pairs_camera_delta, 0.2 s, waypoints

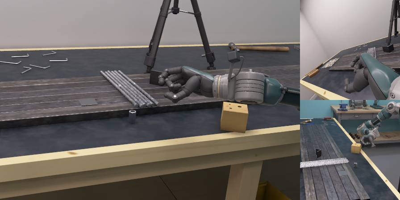R 30 -27 1080, -91 39 -13, -35 -60 72, 25, tips 16 19 113, 16 73 109, 6 44 73, -10 40 65, -21 39 58. Camera 1353, 7 -93 -36

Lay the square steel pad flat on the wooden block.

position x=-23 y=+9 z=+38 rotation rx=-1.8 ry=-3.7 rz=-8.8 grip=+4 thumb thumb_x=+0 thumb_y=-5 thumb_z=-4 index index_x=-1 index_y=+7 index_z=+1 middle middle_x=+0 middle_y=+0 middle_z=+1 ring ring_x=+0 ring_y=+0 ring_z=+1 little little_x=+0 little_y=+0 little_z=+1
